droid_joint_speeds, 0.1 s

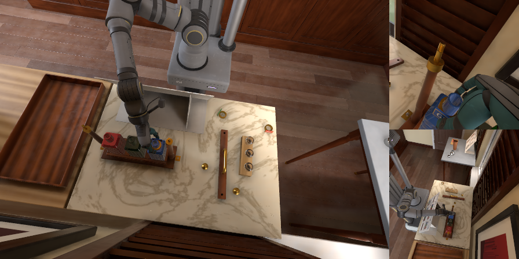R joints 84 64 81 111 118 -33 -158, 512 -74 156, -2 33 -94, 100 4 -1, 27, tips 13 12 104, 13 65 105, 5 38 53. Torso joints 574. Base. Camera 705 44 802, -39 2 -92, -13 99 8

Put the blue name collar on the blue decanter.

[0.00, 0.00, 0.00, 0.00, 0.00, 0.00, 0.00, 0.59, 0.000, 0.000, 0.000, 0.000, 0.000, 0.000, 0.000, -0.010, 0.026, 0.000, 0.000, 0.000, 0.00]
